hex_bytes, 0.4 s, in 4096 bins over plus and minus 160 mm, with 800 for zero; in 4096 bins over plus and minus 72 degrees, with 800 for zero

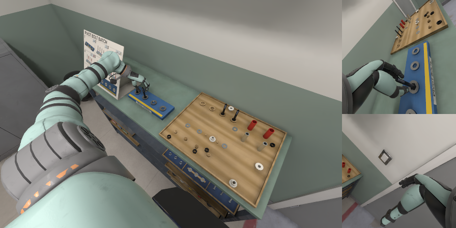R 506 74 -24, 0 100 0, 64 0 76, 81, tips 13 -10 103, 18 89 104, 3 90 105. L -185 499 584, 5 100 4, -100 5 -3, 21, tips 13 -23 105, 20 -56 105, 6 -56 105. Base. Head 40 47. Camera 582, -4 77 63, 100 6 0

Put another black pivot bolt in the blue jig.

8027FB7FE8008008000008008008008008008008008008008B45C65D37FE7FF80EBC0800800800800800800800800800800800800800800
